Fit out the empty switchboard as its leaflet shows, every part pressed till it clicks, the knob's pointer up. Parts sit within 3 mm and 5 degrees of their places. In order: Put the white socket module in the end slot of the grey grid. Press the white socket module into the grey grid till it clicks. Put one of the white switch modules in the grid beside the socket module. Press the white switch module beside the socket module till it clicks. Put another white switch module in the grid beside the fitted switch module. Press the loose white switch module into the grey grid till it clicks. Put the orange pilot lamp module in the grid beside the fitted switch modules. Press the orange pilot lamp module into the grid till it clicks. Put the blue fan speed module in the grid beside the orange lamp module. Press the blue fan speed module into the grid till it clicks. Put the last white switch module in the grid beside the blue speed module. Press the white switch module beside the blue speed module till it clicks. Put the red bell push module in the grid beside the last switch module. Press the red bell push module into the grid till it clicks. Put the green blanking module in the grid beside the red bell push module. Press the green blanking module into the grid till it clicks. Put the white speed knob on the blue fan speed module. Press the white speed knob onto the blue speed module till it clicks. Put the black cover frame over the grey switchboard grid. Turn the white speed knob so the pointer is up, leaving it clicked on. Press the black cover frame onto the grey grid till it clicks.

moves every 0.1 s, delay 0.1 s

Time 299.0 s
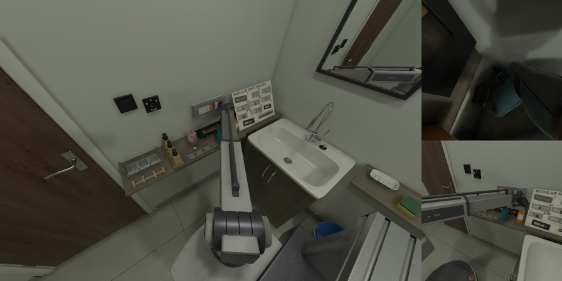C546 R550686491562578503481511598016t515523622i515572623m506536587r492531578l481532571e524638439

R493501503506491504500t508506499
R494502503504493503500
R496502503503496502500
R498501502502498502500t508506499
R499500501
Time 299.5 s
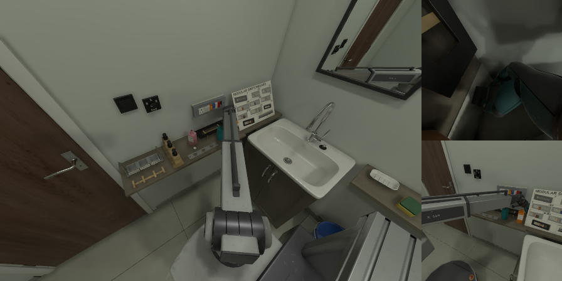C546 R548685493557580516468503595018t515521622i515572623m506536587r492531578l481532571e527639435

R499498501
R499496500t506507499
R499495500t503503500
R499496500t500501500
R499497500t495496501
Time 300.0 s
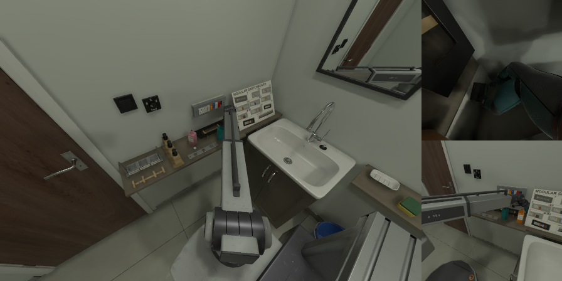C546 R548684492556581517468502595011t522528621i515572623m506536587r492531578l481532571e528637434

Rt494495501
Rt495495500
R500500501t497497500
hold
hold
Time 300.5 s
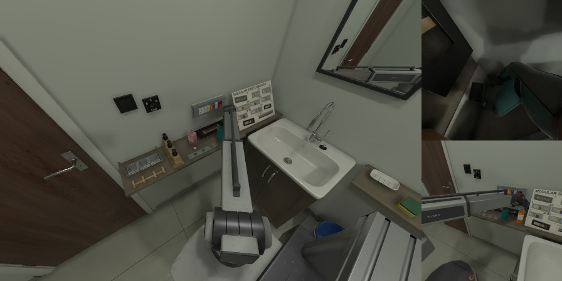C546 R548683492556581518468502595016t516523622i515572623m506536587r492531578l481532571e528637434

R498501499500498500500t500495500i500505500
R497501498500497500500t500492500i500508500
R496501497500495500500t500490500i500510500
R495501497500493500500
R495503496501492500500
